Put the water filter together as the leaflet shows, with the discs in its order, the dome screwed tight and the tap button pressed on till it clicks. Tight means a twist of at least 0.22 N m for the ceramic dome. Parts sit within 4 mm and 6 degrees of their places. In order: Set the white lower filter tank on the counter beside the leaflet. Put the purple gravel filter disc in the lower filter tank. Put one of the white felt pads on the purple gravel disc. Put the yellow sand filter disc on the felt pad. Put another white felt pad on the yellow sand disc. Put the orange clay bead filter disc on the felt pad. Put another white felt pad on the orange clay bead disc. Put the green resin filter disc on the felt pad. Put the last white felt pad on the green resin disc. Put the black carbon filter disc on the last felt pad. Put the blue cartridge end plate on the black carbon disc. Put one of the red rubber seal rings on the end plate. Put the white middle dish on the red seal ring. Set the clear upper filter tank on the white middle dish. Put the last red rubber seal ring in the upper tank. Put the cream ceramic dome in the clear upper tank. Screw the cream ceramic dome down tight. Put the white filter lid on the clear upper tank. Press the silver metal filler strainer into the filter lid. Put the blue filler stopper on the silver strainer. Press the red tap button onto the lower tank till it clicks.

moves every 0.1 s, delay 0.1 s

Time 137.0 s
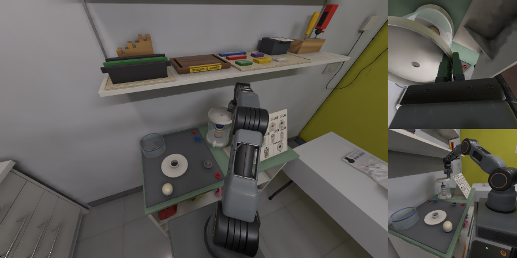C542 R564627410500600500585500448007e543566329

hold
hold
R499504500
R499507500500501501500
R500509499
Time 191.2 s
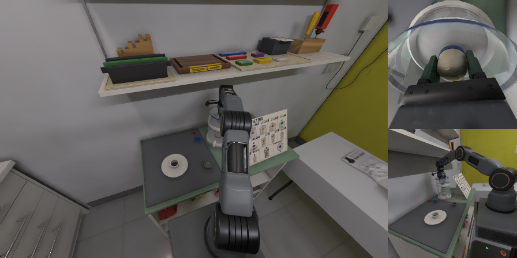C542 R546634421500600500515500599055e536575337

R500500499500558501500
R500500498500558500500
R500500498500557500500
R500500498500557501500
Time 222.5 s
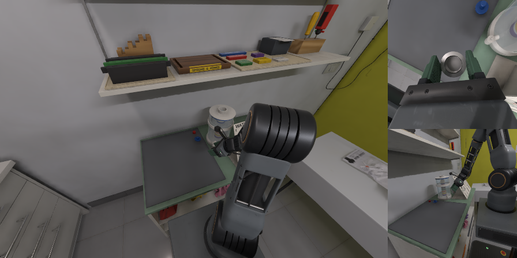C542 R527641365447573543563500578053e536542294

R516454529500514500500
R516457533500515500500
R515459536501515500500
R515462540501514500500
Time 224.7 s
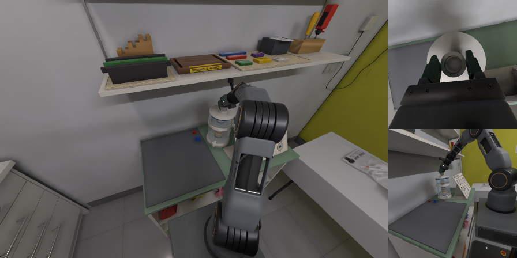C542 R546606421479572566595499531053e537548309

R500501500
hold
hold
R498503502499500499500
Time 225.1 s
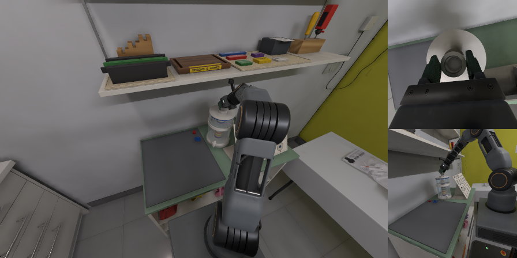C542 R546606420479572566595500530053e537548308

R497506503
R497510503498499499500
R498513501498499499500
R499518500
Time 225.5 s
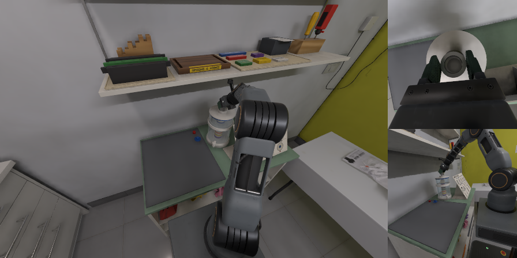C542 R545607421480573565595499531053e537548309

R499521499
R500516498
R500512497
hold
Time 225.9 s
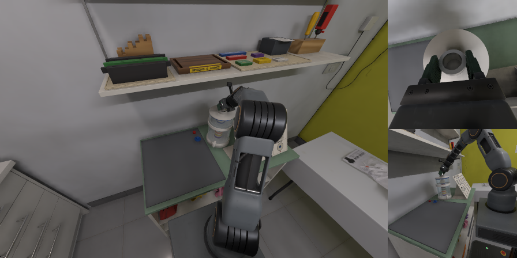C542 R545611421480573566595499531052e537549311

hold
R500510499
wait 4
R500510499
hold
hold
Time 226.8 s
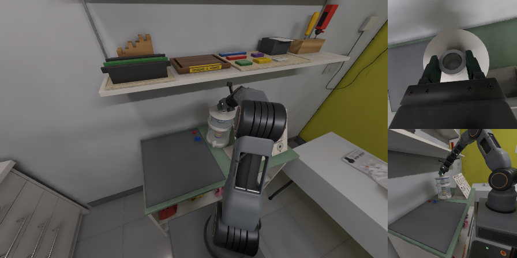C542 R545611422479573565595499531052e538549311

hold
R499510499
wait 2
R500505499
R500501499499501499500
R500498500502503500500
R500495500505505501500
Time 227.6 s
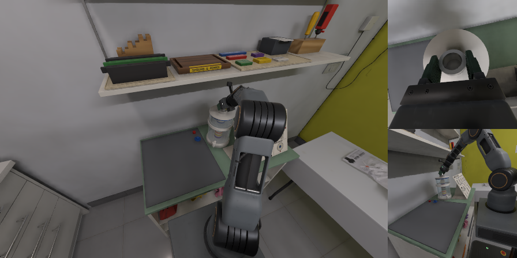C542 R545611422480573565595499530052e537549311

R500493501508507502500
R501493502510509503500
R501496501511510503500
R501498501510509502500
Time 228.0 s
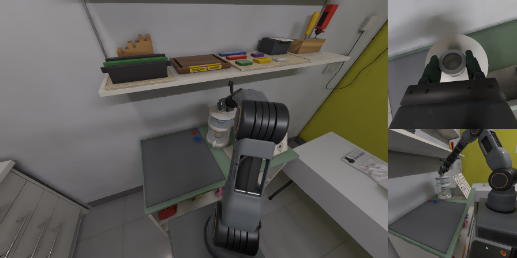C542 R545608422485564575598500519052e536547308

R501499500506505501500
hold
R500500500
hold
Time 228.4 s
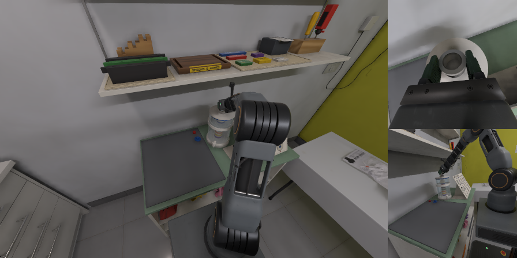C542 R546608422489558581599500513052e535546306

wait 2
R500501500
R499502500
R499503500
R499504500
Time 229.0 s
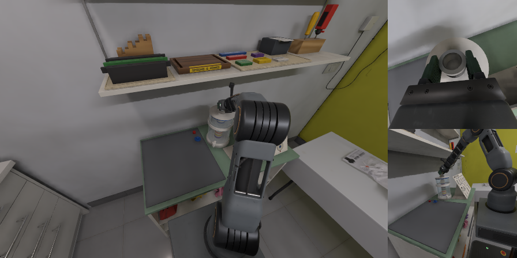C542 R545609422489558581599500513052e535546306

R500505500
R500504500
hold
hold
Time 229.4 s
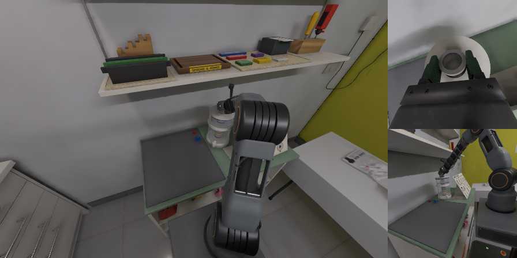C542 R545610422489558581599500513052e535547307

hold
R500501500500500500514
R500501500500500500512
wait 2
R500500500
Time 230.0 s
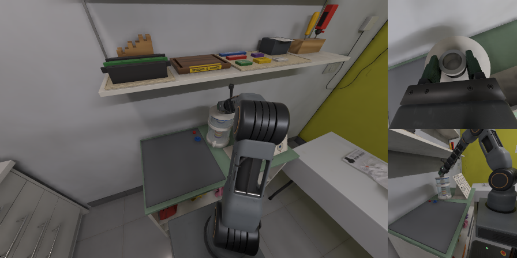C542 R545610422489558581599500513057e535547307

hold
hold
hold
R500490497500501500500
R498482493499502500500
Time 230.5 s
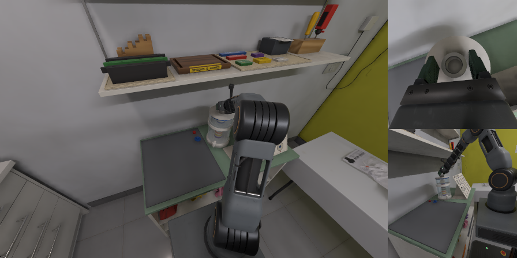C542 R545610422489558581599500513064e535547307

R493481480499504500500
R488488467498505500500
R482498457498507501500
R478506456498509501500
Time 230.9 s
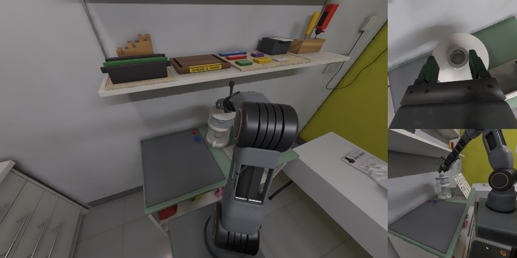C542 R543604414493559580600500508064e533543297

R482510468498507500500
R487510483498505500500
R491510491498504501500
R490509492498503501500
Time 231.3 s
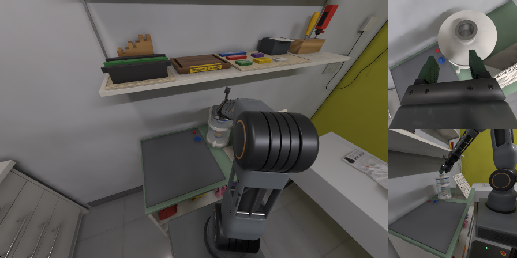C542 R535607401501561579600501498064e529540286

R490507490499503500500
R490508491499503500500
R490509493499504500500
R489512495499504500500
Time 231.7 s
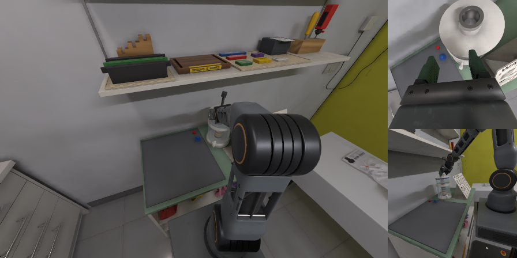C542 R532610397504563578600501494064e529539284

R488513497499504500500
R488514498499505500500
R489513499499505500500
R488515500499505501500
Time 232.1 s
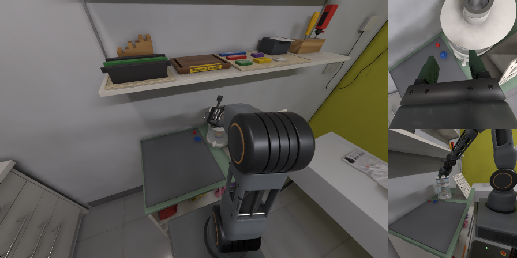C542 R527615396509564576599501488064e527539286

R482525507498508501500
R476536515497511501500
R475543523496512501500
R478543526496513501500
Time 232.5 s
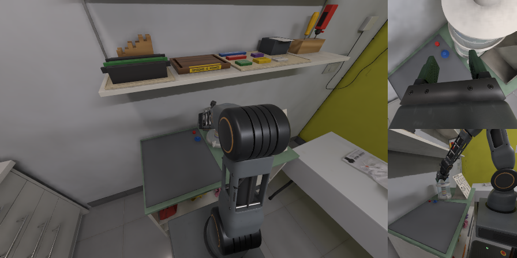C542 R520625399517566573597501477064e524542296

R482543528497513501500
R484543529497512501500
R488545528497510500500
R490546525497509500500
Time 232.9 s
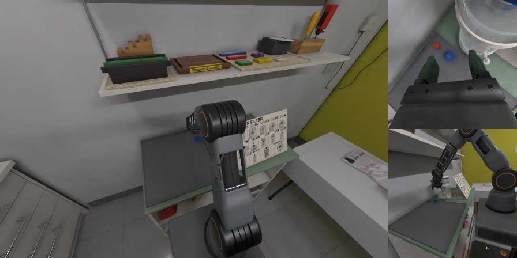C542 R512643410528570565591501459064e516553316

R493548520498508501500
R495546515498507501500
R498537508
R500525503500502500500
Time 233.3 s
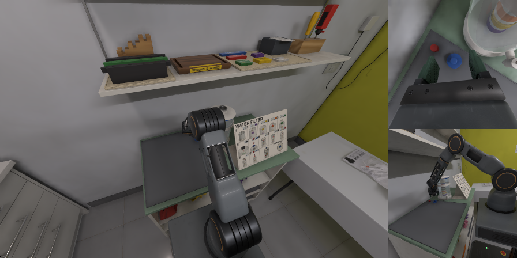C542 R508663419536573559586500448064e510569331

R501512501
hold
R500500500
hold
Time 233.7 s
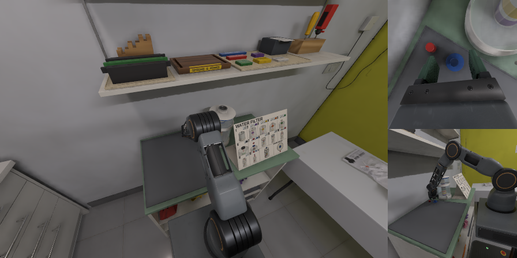C542 R508670420537573558585499447064e508574334

hold
hold
R500508500500500500474
R501516500
R501519500
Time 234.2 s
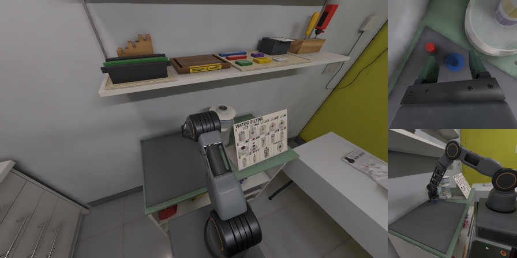C542 R508671420537573558585500447064e508575335

R501515500
R500509499
hold
hold
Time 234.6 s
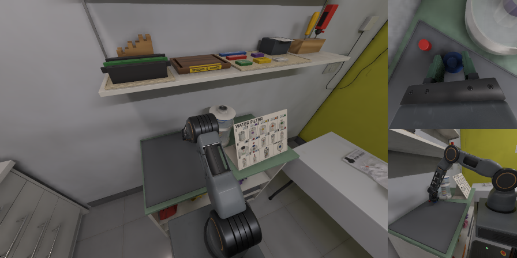C542 R509677420537573558585500447038e508579337

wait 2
R500499500500500500472
hold
R500500500
hold
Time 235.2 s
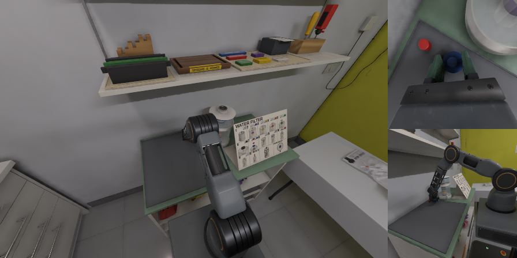C542 R508677420537573558585500447034e508578337

hold
hold
hold
hold
R500487500500499500500
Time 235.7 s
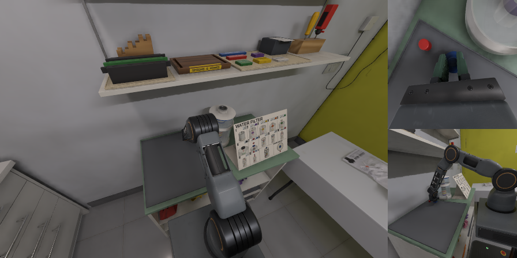C542 R508677420537573558585500447020e508578337

R500473500500497500500
R500458499500494500500
R501451498499492500500
R501447497499490500500
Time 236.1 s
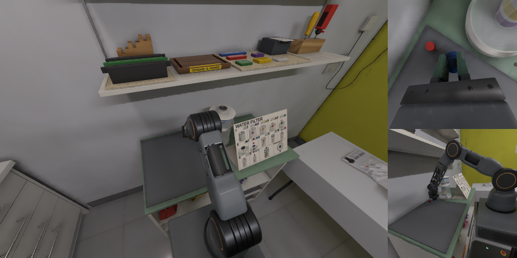C542 R508667420534572560587500451020e509572333

R502446495500488500500
R504447493500487500500
R506447491500486500500
R508448490500485500500
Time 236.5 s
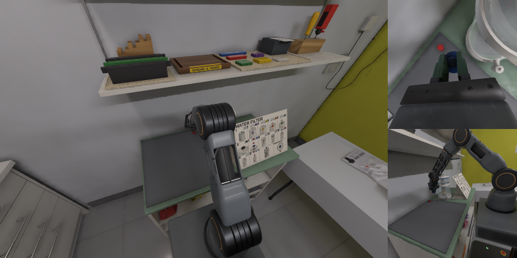C542 R509645418524573564594499466020e515557321

R510449488500485500500
R512452487500485500500
R514456487500485500500
R518460488500486500500
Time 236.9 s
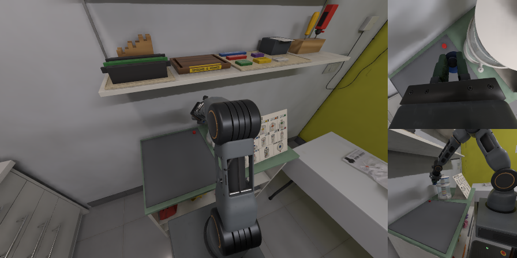C542 R513624412509573568599500487020e522546306

R521462488499487500500
R525465490499487500500
R531467495500487500500
R537473503500487500500
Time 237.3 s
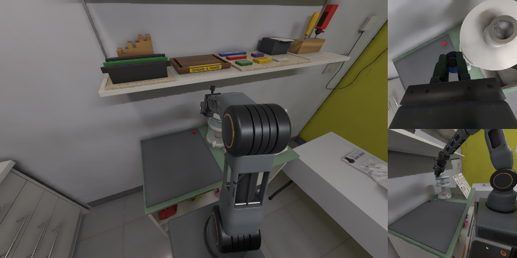C542 R522608407496573568600500506020e527542295

R541481514500487499500
R540491524500488499500
R535501532500490500500
R527507532500493500500
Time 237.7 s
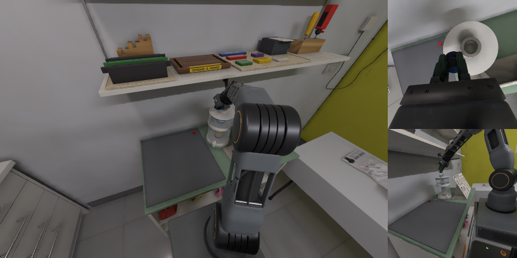C542 R538599412484573566597500524020e533543298

R516512523
R507511512501499500500
R502506504
hold
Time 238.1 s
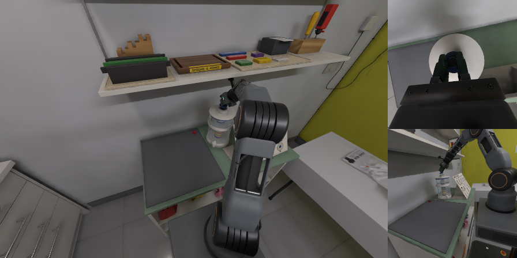C542 R545603422479573565595500531020e537548309

hold
hold
hold
R499503499
R498506498
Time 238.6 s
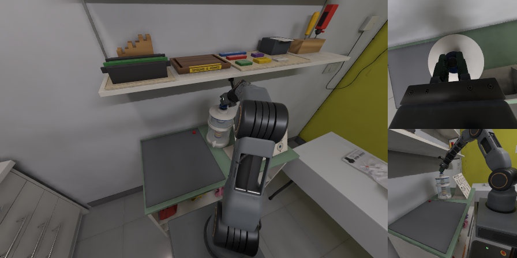C542 R546604422479573565595500530020e537548309

R499509499
R500508500
R500506500
hold
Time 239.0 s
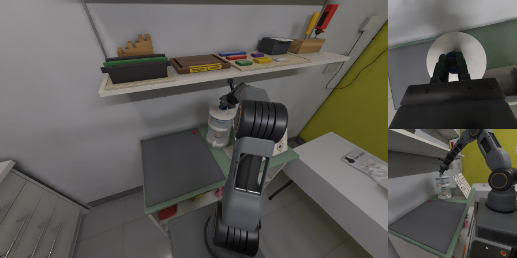C542 R545607422479573565595500530020e537549309

hold
hold
R500500500500500500515
R500500500500500500510
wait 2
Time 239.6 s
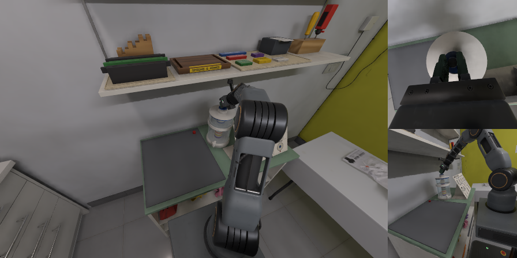C542 R545607421479573565595500530021e537549310

hold
hold
hold
hold
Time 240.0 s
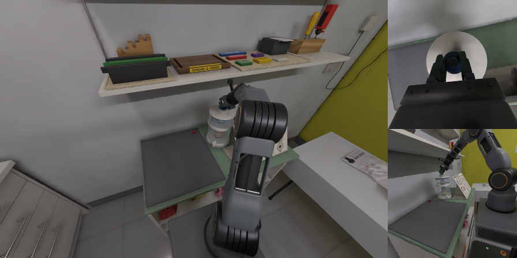C542 R545607421479573565595500530030e537549310

R499489499500500500514
R496478496502501501500
R488472490508503503500
R478476486512504505500
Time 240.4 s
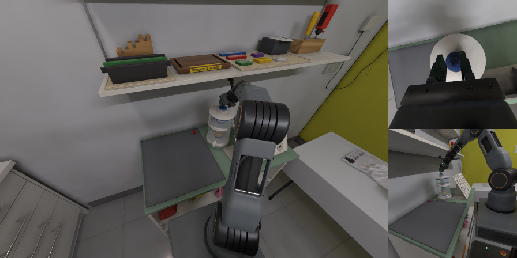C542 R544601420479571567596500530034e537548308

R467486485509506505500
R459499488503508504500
R455514498498510503500
R456526507495511503500
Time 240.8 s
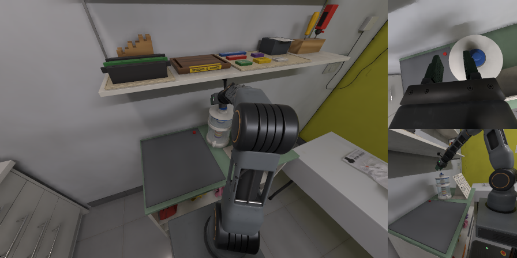C542 R530598415482563576598504520044e532543297

R460537516493511503500
R465542520493512503500
R471546522493513504500
R475548522492514504500
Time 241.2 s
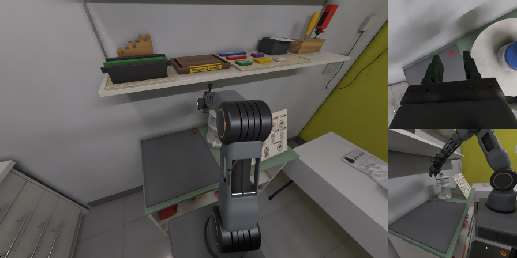C542 R514613422492569572600509503044e526546306

R480550522491514503500
R483552521490514502500
R486554519488514501500
R488555517486513500500
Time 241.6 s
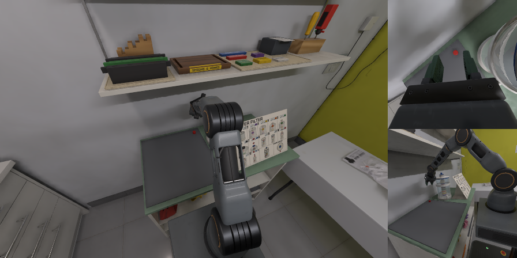C542 R506634431503579562598511482044e519558323

R491557514485512499500
R493557511486511498500
R495557508488510498500
R497554505490508499500
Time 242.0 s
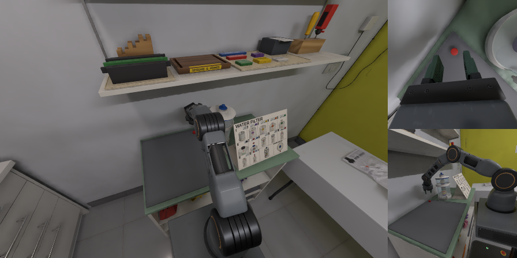C542 R502658437513589543593504463044e514578338

R499543503494505499500
R499529501
R499513500500500500500
R500504500
